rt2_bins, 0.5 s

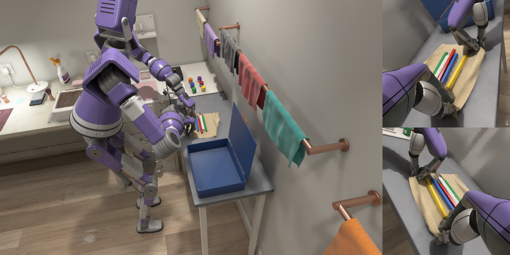R 331 0 742, -3 0 -100, 87 49 -3, 0, tips 14 38 126, 22 50 125, 4 51 126, -13 47 121. L 357 156 740, -3 0 -100, -71 70 2, 0, tips 15 -39 125, 22 -52 126, 4 -48 126, -12 -47 122. Base. Camera 232 -1137 1757, 8 75 -65, 99 -16 -6

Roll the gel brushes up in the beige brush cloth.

0 152 126 149 131 164 141 255 128 128 128 128 128 128 128 128 128 128 128 128 143 127 144 127 164 128 255 128 128 128 128 128 128 128 128 128 128 128 128 128 128 128
